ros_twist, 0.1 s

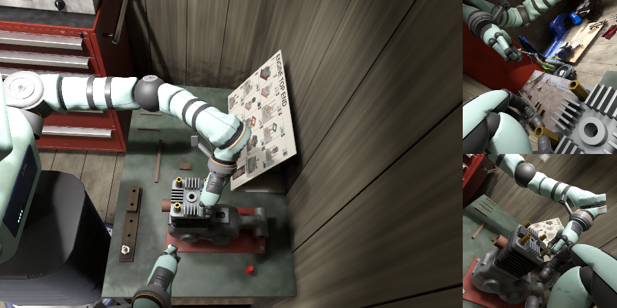R 475 -186 1081, 8 20 -98, 36 91 21, 14, tips 14 20 91, 14 58 92, 6 36 62. L 556 -34 1049, -1 -5 -100, 24 97 -5, 2, tips 14 -28 90, 16 -50 93, 5 -37 54. Base. Camera 512 -331 1797, 12 51 -85, 99 -2 13

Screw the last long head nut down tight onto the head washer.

right_twist: {linear: {x: 0.000, y: 0.000, z: 0.000}, angular: {x: 0.00, y: 0.00, z: 0.00}}
right_gripper: {position: 0.014}
right_thumb: {thumb_x: 0.000, thumb_y: 0.000, thumb_z: 0.000}
right_index: {index_x: 0.000, index_y: 0.000, index_z: 0.000}
right_middle: {middle_x: 0.000, middle_y: 0.000, middle_z: 0.000}
left_twist: {linear: {x: 0.000, y: -0.006, z: 0.000}, angular: {x: -0.04, y: 0.03, z: -1.69}}
left_gripper: {position: 0.000}
left_thumb: {thumb_x: 0.005, thumb_y: 0.012, thumb_z: 0.005}
left_index: {index_x: -0.001, index_y: 0.010, index_z: -0.005}
left_middle: {middle_x: 0.000, middle_y: 0.000, middle_z: 0.000}
cmd_vel: {linear: {x: 0.000, y: 0.000}, angular: {z: 0.00}}
